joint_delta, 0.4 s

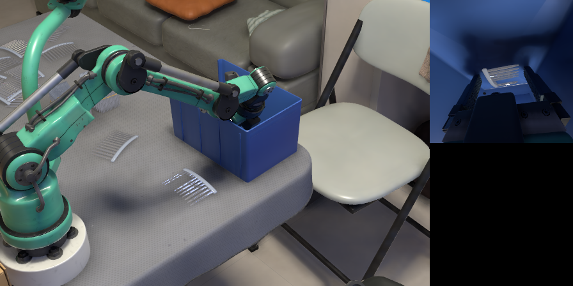R joints -38 63 125 28 94 82, 287 330 21, -35 33 -88, -68 -73 0, 76. Camera 362 -712 783, -8 79 -60, 100 8 -3

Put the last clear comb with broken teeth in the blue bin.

R493394395476492504500
